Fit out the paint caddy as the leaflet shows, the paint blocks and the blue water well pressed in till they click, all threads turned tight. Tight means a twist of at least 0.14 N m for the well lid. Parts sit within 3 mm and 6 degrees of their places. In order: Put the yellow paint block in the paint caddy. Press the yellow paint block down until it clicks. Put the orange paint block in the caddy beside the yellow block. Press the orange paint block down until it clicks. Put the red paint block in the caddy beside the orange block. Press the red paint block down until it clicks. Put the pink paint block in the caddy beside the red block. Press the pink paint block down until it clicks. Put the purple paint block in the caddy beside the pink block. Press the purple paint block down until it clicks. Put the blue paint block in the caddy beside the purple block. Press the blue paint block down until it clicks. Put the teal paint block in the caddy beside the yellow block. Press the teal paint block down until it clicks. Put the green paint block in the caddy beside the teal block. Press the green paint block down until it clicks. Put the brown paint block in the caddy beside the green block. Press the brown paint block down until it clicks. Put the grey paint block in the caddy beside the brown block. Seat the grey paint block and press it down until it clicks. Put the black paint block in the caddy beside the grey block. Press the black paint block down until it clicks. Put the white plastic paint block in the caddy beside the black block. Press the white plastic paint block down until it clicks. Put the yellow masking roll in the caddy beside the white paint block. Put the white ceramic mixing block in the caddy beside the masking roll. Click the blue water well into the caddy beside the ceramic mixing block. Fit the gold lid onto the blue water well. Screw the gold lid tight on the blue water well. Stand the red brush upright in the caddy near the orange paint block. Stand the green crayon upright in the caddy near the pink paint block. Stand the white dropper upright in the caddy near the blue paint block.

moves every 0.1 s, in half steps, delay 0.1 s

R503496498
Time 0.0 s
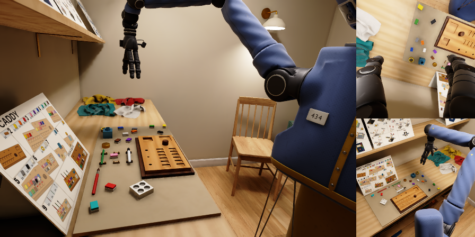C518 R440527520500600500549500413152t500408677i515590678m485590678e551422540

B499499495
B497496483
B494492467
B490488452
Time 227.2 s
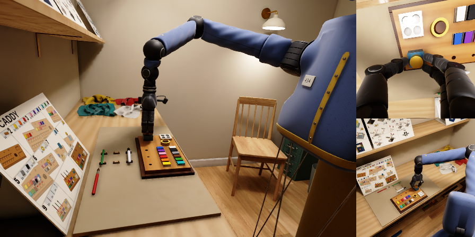C518 R472587480501600500524500403034t500471677i515527678m485527678e524458564

R501496497500400500500
R502498499500398500500e499484489
R498496497501400502500
R500496496501400502500e498478485
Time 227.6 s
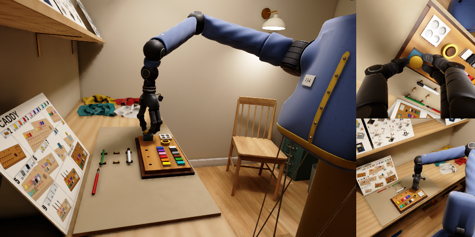C518 R472587480501600501578500438034t500471677i515527678m485527678e524454562

R503498496500400500500
R503496498500400500500e500480488
R503496496500400500500
R503496496500398500500e499480487
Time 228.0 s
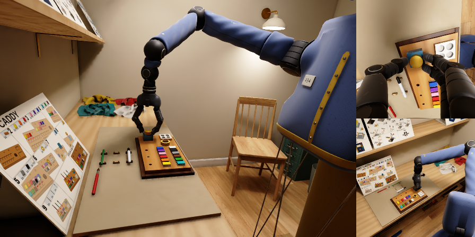C518 R472587479500600501599500515034t500471677i515527678m485527678e524448559

R503498496500398500500
R503496496500400500500e501478486
R503498498500400500500
R503496496500400500500e501478486
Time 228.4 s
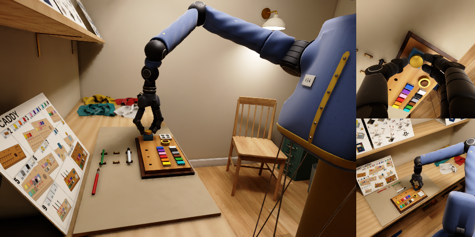C518 R472587479500600501562500579034t500471677i515527678m485527678e525443555

R503498498500400500500
R503496498500400500500e502476483
R503496498500404500500e501488493
R503496498500422500500e498524517
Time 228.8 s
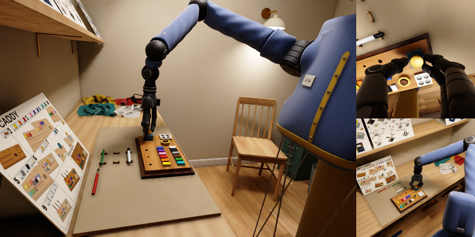C518 R472587479500600500494500600034t500471677i515527678m485527678e525438552

R504496500500444500500e497548536
R503498501500470500500
hold
hold
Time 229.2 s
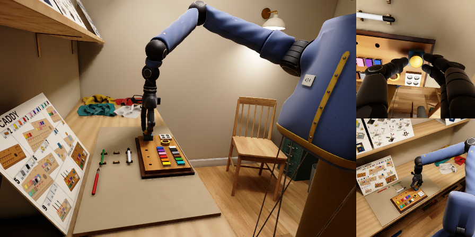C518 R472587479500600500467500595034t500471677i515527678m485527678e525443556

hold
hold
R502498499e498518508
R501498497t500505500i500496500m500496500e497524511
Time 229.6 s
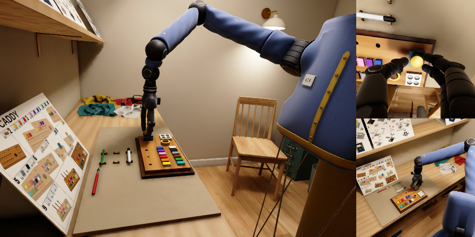C518 R472587479500600500468500595034t500471677i515527678m485527678e525444557

Ri500495500e498518508
Rt500506500i500495500m500496500
Rt500501500i500499500m500499500
Rt500503499i500498499m500498499
Rm500497499
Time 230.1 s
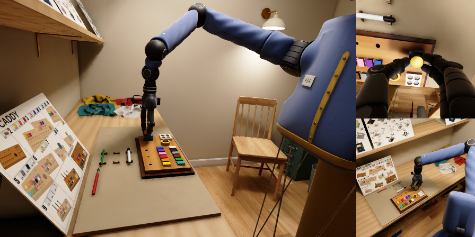C518 R472587479500600500468500595028t500475677i515525679m485526678e525446557

R503498498500504500500i500497499
R501498497500526500500e497528515
R501498497500552500500
R502498499500576500500
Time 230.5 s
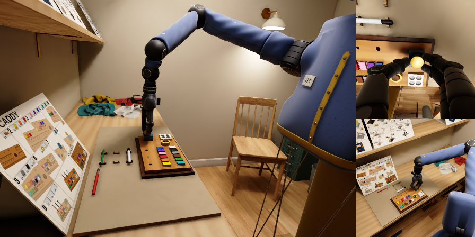C518 R472587478500600500480500598027t500476677i515524678m485526678e525447558

R501496497500590500500
R502498499500598500500e497526511
R502498499500598500500
R502498499500598500500
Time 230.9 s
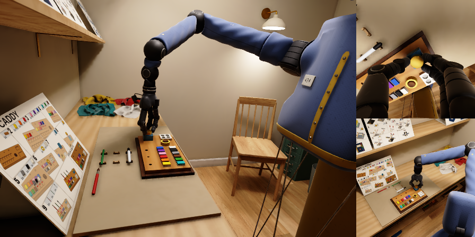C518 R472587479500600500552500585027t500475677i515524678m485526678e524454562

R502498499500598500500e498526508
R502496499501598502500
R502498499501600502500
R502498499500598500500e497524506
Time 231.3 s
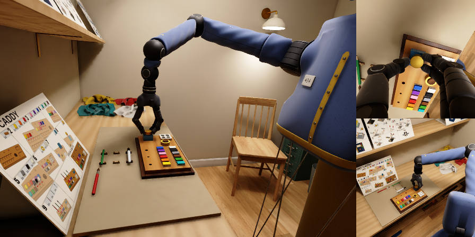C518 R471587479499600501596501529027t500475677i515524678m485525678e524459564

R503498501500600500500
R504496500500600500500
R504498500500600500500e499522507
R502498499500600500500
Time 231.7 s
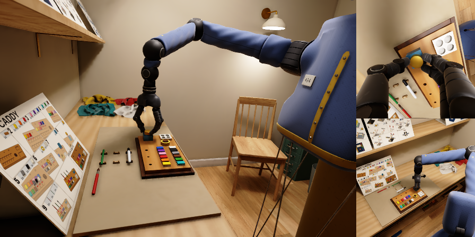C518 R472587479500600500594500466027t500475677i515524678m485525678e524462566

R503498498500600500500
R504498500500600500500e499524507
R504498500500600500500
R504496500500600500500
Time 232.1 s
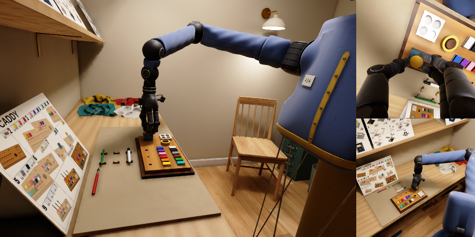C518 R472587480500600501547500412027t500474677i515524678m485524678e524466567

R504498500500598500500e499522507
R505498497500598500500
R505498497500598500500e499516503
R505498497500594500500e500504500
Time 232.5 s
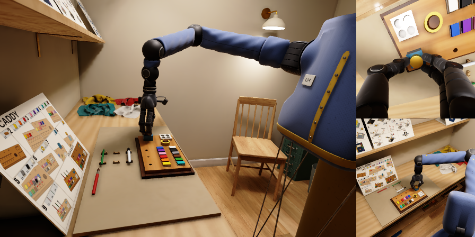C518 R472587480501600500478500403027t500475677i515524678m485524678e524470568

R503496496500580500500e500474491
R503496496500558500500e500474491
R503496496500530500500
hold
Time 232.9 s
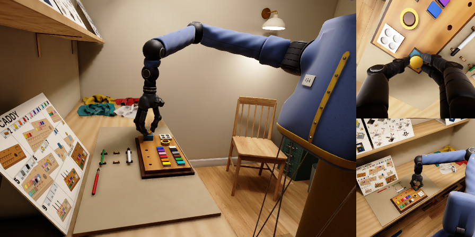C518 R473587479501600500432501427027t500474677i515523678m485525678e524466567

hold
R502498499i500501500m500499500
Rt500501500i500501500
Rt500499500m500501500
Rt500498500i500501500m500502500
Rt500497500i500503500m500503500
Rm500503500
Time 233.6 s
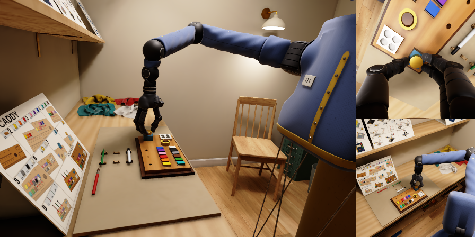C518 R472587479501600500431501427030t500473677i515524678m485526678e524467567

Rt500498500m500501500
hold
Ri500501500
R501496502
R499496503t500504499i500497500m500497500
R499496503t500507499i500495500m500495500
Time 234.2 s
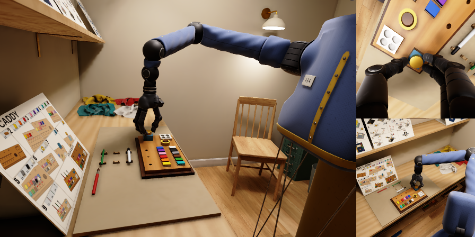C518 R472587480501600500431501427034t500470677i515527678m485528678e524467568

Ri500495500m500495500
R502498499t500505500i500500499m500495500
Rt500499500m500495500
Rt500504499i500495499m500497499
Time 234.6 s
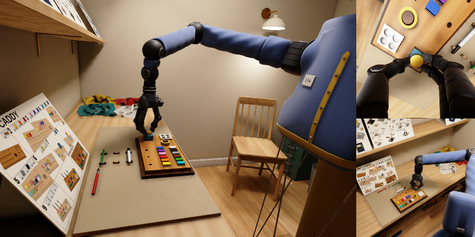C518 R472587480501600500431501427026t500475677i515525678m485522678e524467568

Rt500508497i500491498m500495498
Rt500510496i500491498m500494497
Rt500510497m500494498
R502496499500510500500
R503496498500524500500e500502500
R503498498500538500500
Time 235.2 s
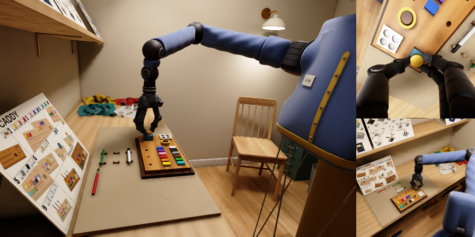C518 R472587480501600500428501431025t500476676i515525678m485522678e524467568

R503496498500548500500e501500502
R503496498500554500500i500491498e501484497
R503496498501556502500t500511496i500490497m500493497
R503496498501556502500t500512496i500489497m500492497e500502500
